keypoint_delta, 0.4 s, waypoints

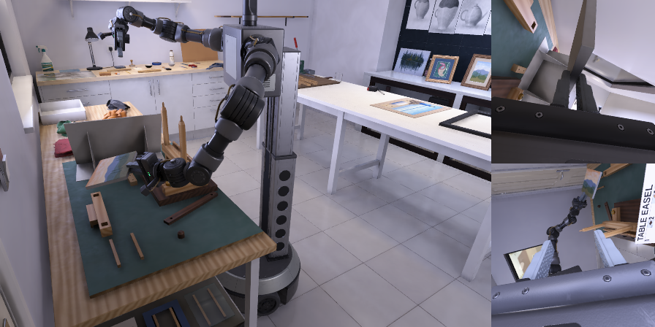R -572 170 1563, 29 37 -88, -24 92 31, 64. L -385 500 997, -86 17 48, -24 -96 -10, 11. Base. Camera 736, 1 43 90, 100 -1 0

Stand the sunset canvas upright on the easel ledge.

R494511495509496504510497501 L443439597550471562538450559 B500500500
